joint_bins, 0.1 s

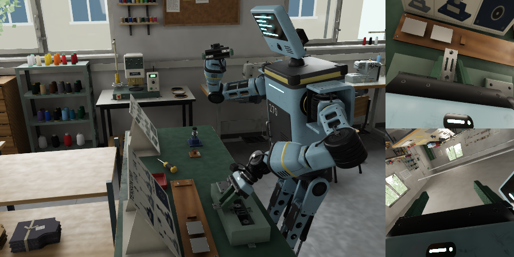R joints 76 33 -24 123 -85 51 13, 367 -47 1433, 20 98 6, -97 19 13, 110. L joints 93 74 -117 127 20 -52 -95, 433 348 939, 68 1 -73, 1 -100 -1, 32. Torso joints 512. Base. Camera 701 1368 1619, -14 -93 -34, -99 16 -2

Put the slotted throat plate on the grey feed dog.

128 128 128 128 128 128 128 254 126 139 127 137 124 129 125 50 128 128 128 128
